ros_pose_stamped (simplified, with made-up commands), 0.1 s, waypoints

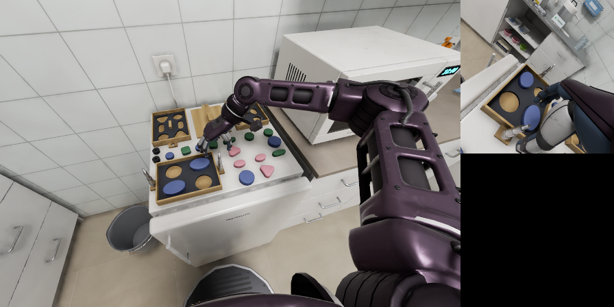R 469 -33 122, 1 -2 -100, -10 99 -2, 60, tips 13 4 105, 20 76 106, 5 77 106, -8 34 55, -18 33 50. Base. Camera 127 -15 511, 63 -11 -77, -17 -99 0
pose: {position: {x: 0.4695, y: -0.0329, z: 0.1224}, orientation: {x: -0.051, y: 0.999, z: -0.011, w: 0.005}}
gripper: {position: 0.0605}
thumb: {thumb_x: 0.0128, thumb_y: 0.0035, thumb_z: 0.1053}
index: {index_x: 0.0199, index_y: 0.0760, index_z: 0.1057}
middle: {middle_x: 0.0051, middle_y: 0.0772, middle_z: 0.1055}
ring: {ring_x: -0.0084, ring_y: 0.0340, ring_z: 0.0548}
little: {little_x: -0.0178, little_y: 0.0328, little_z: 0.0495}
base: {forward: 0.0000, left: 0.0000, turn_left: 0.000}

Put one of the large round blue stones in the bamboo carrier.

pose: {position: {x: 0.4265, y: -0.1158, z: 0.0713}, orientation: {x: -0.009, y: 1.000, z: -0.004, w: 0.000}}
gripper: {position: 0.0649}
thumb: {thumb_x: 0.0128, thumb_y: 0.0005, thumb_z: 0.1043}
index: {index_x: 0.0199, index_y: 0.0777, index_z: 0.1060}
middle: {middle_x: 0.0051, middle_y: 0.0782, middle_z: 0.1055}
ring: {ring_x: -0.0085, ring_y: 0.0340, ring_z: 0.0554}
little: {little_x: -0.0177, little_y: 0.0330, little_z: 0.0503}
base: {forward: 0.0006, left: -0.0002, turn_left: -0.001}
